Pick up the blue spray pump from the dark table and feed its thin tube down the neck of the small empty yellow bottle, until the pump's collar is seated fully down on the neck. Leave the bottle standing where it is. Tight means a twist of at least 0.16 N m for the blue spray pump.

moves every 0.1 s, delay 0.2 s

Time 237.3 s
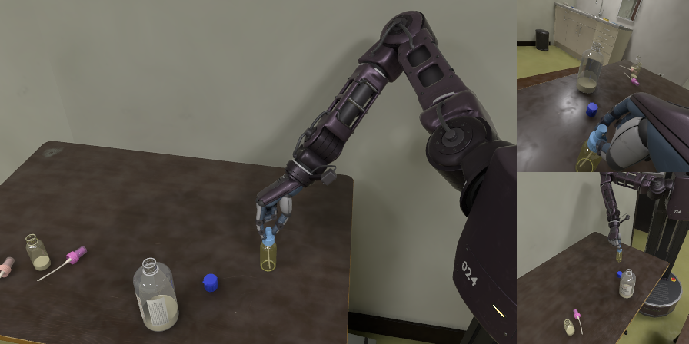C538 R507659406498591459401493491000t508537600i517557606m506538553r491536547l482535543e572581459

R498516502502494497500t507510497i501474490
R498514503503487498500t506507499i500477492
R498512503503482498500t507506499i501479493
R498510503503482498500t506506499i502481494
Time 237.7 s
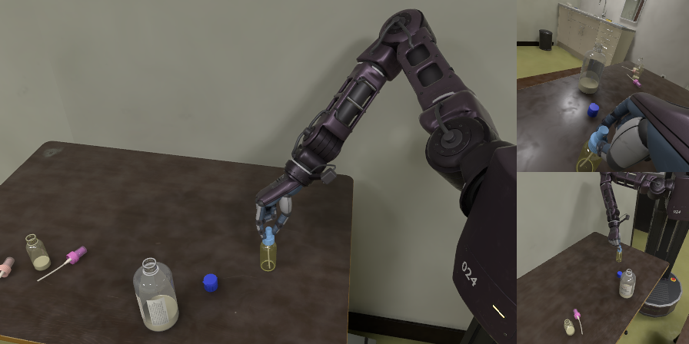C538 R507659406500592460401494485000t507536600i514557606m506538552r491536547l482535543e571580459

R498508501503481498500t505506499
R499507500503482499500i501483495
R500507499502488499500t502507498i501485495
Rt502507498
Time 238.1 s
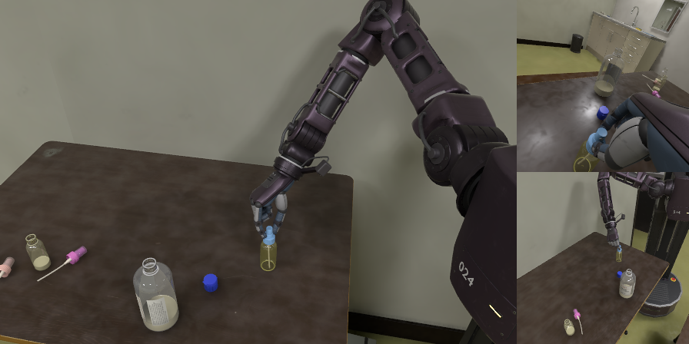C538 R506658407510593465408495461001t512533602i513555605m506538552r491536547l482535543e561570455

Ri501486496
hold
Ri502487496
R501506500t501504499i501493498
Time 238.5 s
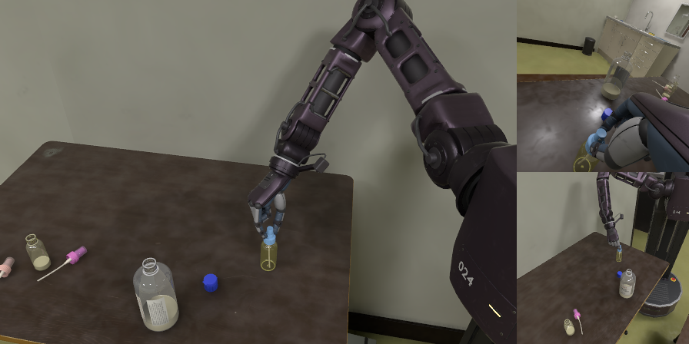C538 R506658407512593466411495454002t513532603i513554605m506538552r491536547l482535543e556568453

R500505499t499500500i500500499
R499503498t500498500i500502500
R498501497t500496500i500503500
R498498497
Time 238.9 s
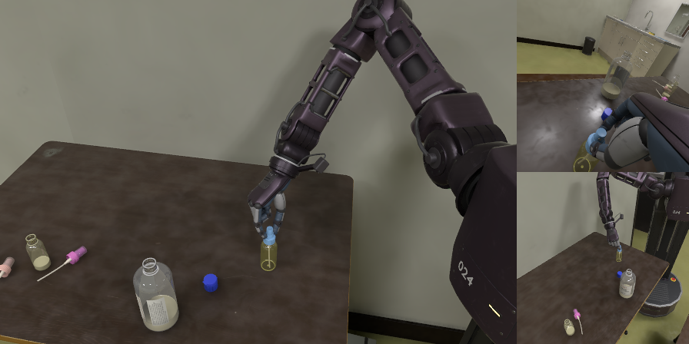C538 R506658406512593466411495454002t513532603i513555605m506538552r491536547l482535543e556568453

R498496498
R499491499
R500485499t500495501i500499500m500499504r500499504l500500502
R500485498t500494501m500498506r500499503l500499503
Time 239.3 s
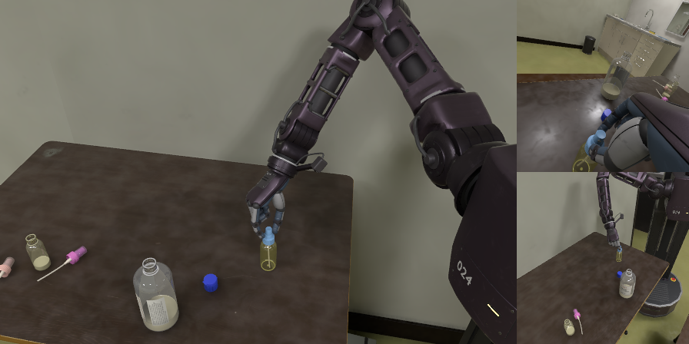C538 R505657406513593467411496455007t513528603i513558605m506538552r491536547l482535543e556566452

R500491498t500494501m500499507r500498506l501498505
R500497499i499500500m500500505r500500503l500499503
Rt500498501m499501504r500500503l500500503
Rr500500502l500500501
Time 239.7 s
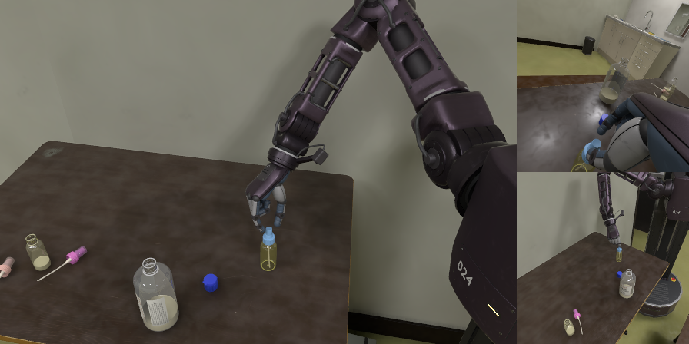C538 R505653406513593467411496455011t513523604i513557605m506536559r492534552l482533547e556562450

Rr500499503l500500501
Rm500500501r500500501l500500501
Rr500500501
R499501499l501500501
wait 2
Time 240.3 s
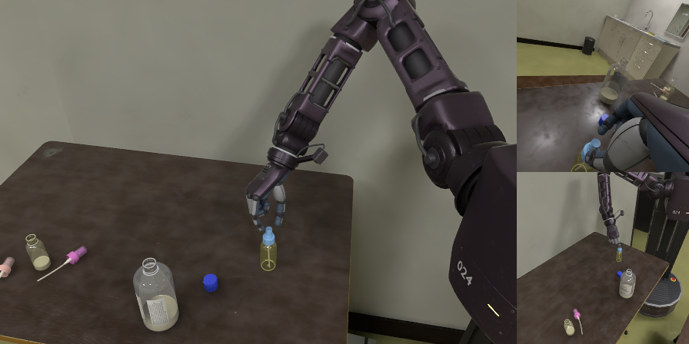C538 R505653406513593467411496455013t513521605i512557605m505536562r492534555l481533549e556561450

hold
R501489499t500494500i500506500
R501478499t500487500i500513500
R500469498
R500469498
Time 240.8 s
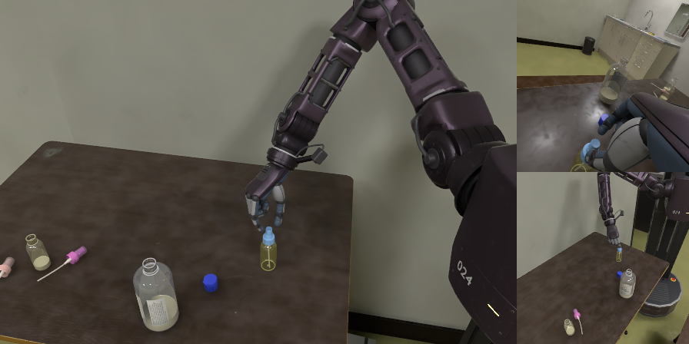C538 R505652406513593467411496455015t513520605i512558605m505536562r492534555l482533550e556561450

R500474499i500503500
R500482499
R500491499
hold
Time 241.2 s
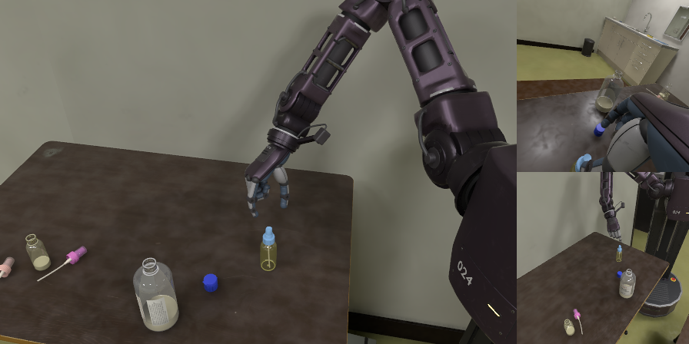C538 R505641406513594467411496455032t512509605i512570605m505537562r492534555l482533550e559550444

hold
hold
hold
hold
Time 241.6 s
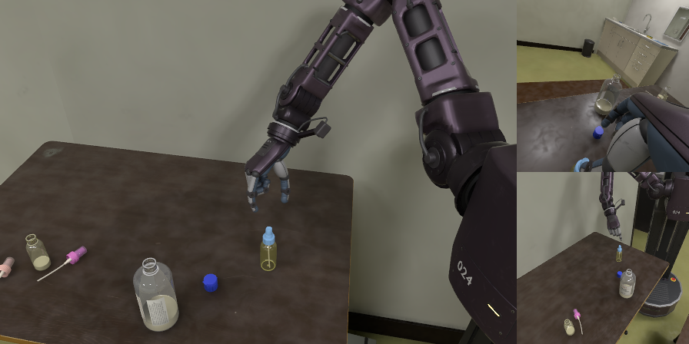C538 R505638406513593467411496455033t513508605i512570605m505537562r492534555l482533550e560548442

hold
hold
hold
hold
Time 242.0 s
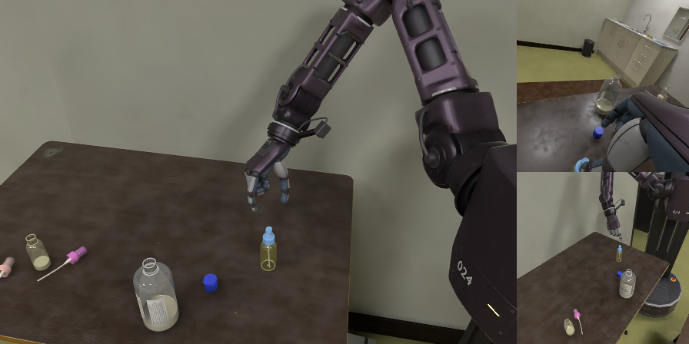C538 R505639406513593467411496455033t513508605i512570605m505537562r492534555l482533550e560548442

hold
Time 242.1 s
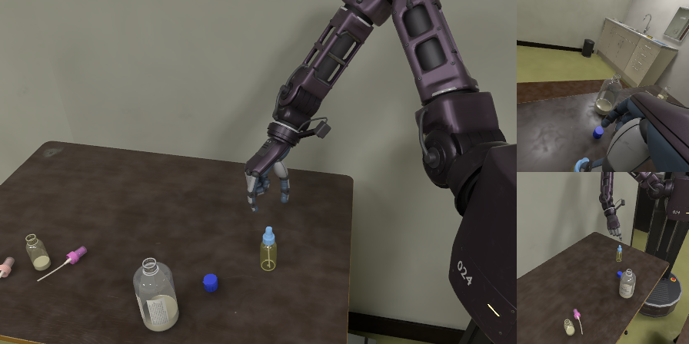C538 R505639406513593467411496455033t513508605i512570605m505537562r492534555l482533550e560548442

hold
hold
hold
hold
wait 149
done
